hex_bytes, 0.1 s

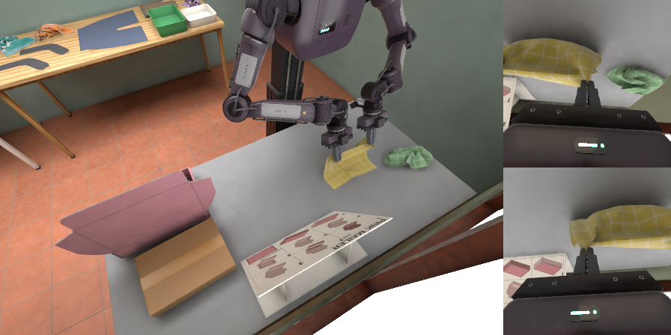R 314 756 555, 20 91 -37, 89 0 46, 2. L 469 757 637, 19 91 -37, 89 0 46, 2. Base. Camera 885, -4 83 56, 100 4 0

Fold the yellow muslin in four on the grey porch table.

8B58007F08128267E9FFF8AF8017E6802826800FFF800800800
